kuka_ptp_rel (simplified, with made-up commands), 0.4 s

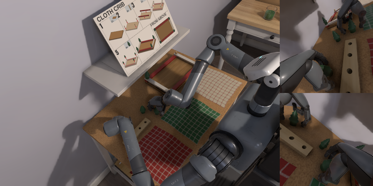R joints 95 35 -103 117 48 -70 113, 496 75 22, -2 0 -100, 100 5 -2, 56, tips 17 10 123, 27 83 125, 6 83 125, -13 40 66. L joints 16 59 -13 110 74 -69 -16, 561 289 21, -2 0 -100, -71 70 2, 58, tips 17 -10 123, 27 -84 125, 6 -84 125, -13 -40 67. Torso joints 555. Base. Camera 15 584 1058, 49 -41 -77, -72 -69 -9

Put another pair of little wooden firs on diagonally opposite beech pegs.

R: PTP_REL {A1 -0.29, A2 -0.19, A3 -0.20, A4 0.00, A5 -0.43, A6 -0.05, A7 0.30}
R: GRIP(56.4)
L: PTP_REL {A1 -0.08, A2 -0.26, A3 -0.37, A4 -0.22, A5 -0.35, A6 0.35, A7 -0.12}
L: GRIP(58.1)
